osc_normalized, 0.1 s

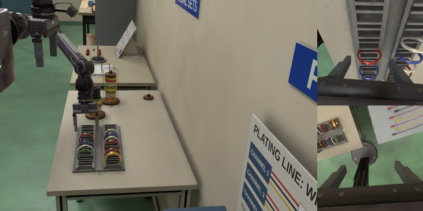R 348 -141 548, 0 0 -100, 0 -100 0, 110. L 348 305 84, 10 -31 -94, 99 15 6, 86. Base. Camera 736 -1193 858, -4 92 -39, 100 6 5

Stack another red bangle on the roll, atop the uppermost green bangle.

[0.000, 0.000, 0.000, 0.000, 0.000, 0.000, -1.00, 0.001, -0.011, -0.063, -0.034, 0.011, 0.018, -0.56, 0.000, 0.000, 0.000]
